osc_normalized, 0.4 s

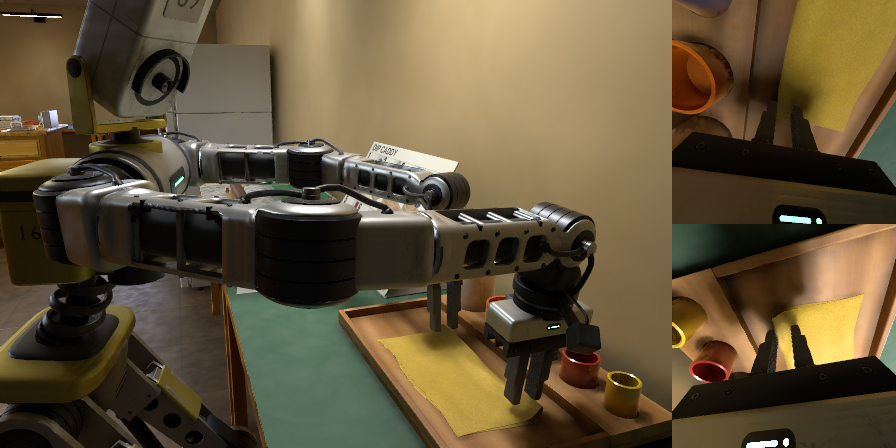R 560 -295 40, -2 10 -99, -98 -17 1, 20. L 526 -105 40, 2 -10 -99, -98 -18 0, 20. Base. Camera 261 -785 399, 13 96 -27, 99 -13 0

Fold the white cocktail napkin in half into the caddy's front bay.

[-0.163, 0.217, 0.329, 0.000, 0.000, 0.000, 0.64, -0.159, 0.214, 0.330, 0.000, -0.002, -0.007, 0.63, 0.000, 0.000, 0.000]
